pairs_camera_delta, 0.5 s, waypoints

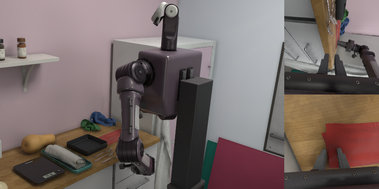R -100 242 2093, -20 93 32, -64 12 -76, 26. L -55 338 1701, -27 -7 96, 1 -100 -7, 14. Base. Camera 1708, 6 -96 -27

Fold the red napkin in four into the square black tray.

R: position x=-6 y=+5 z=-6 rotation rx=-0.4 ry=-0.3 rz=+0.4 grip=-13 | L: position x=-1 y=+0 z=+0 | base forward=+0 left=+0 turn_left=+0.0
